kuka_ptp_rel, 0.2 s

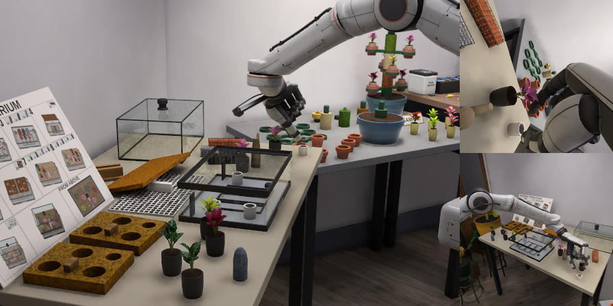R joints -3 61 61 -85 66 47, 828 -156 70, -21 -54 -82, 83 -53 14, 12, tips 22 40 177, 30 95 178, 8 52 100, -13 48 93, -28 48 86. Torso joints 514. Base. Camera -283 1081 526, 71 -63 -30, -66 -75 0

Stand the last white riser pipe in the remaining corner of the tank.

PTP_REL {A1 0.45, A2 0.46, A3 0.38, A4 -0.39, A5 -0.82, A6 1.00}
